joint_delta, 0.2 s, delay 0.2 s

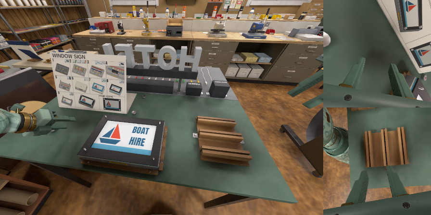R joints 124 81 -83 104 -102 130 -102, 399 -365 275, 1 44 -90, 100 0 1, 35. L joints 54 95 -60 114 99 -38 59, 488 434 53, 59 -25 -77, 34 -79 52, 46. Torso joints 261. Base. Head 0 44. Camera 181 0 450, 72 0 -70, 0 -100 0

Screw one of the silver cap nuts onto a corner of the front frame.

L574390590363646004443500 B500500500
